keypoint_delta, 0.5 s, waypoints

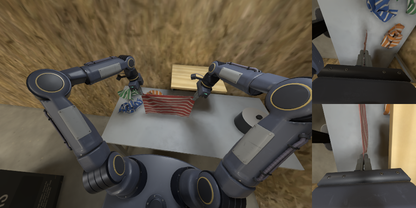R 248 507 441, -23 97 3, 13 0 99, 2. L -101 506 489, 23 97 -2, 14 -1 99, 2. Base. Head 8 52. Camera 790, 0 79 61, 100 0 0

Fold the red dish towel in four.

R494541451502501514501499505 L493541452501500513500502504 B500500500 E499500
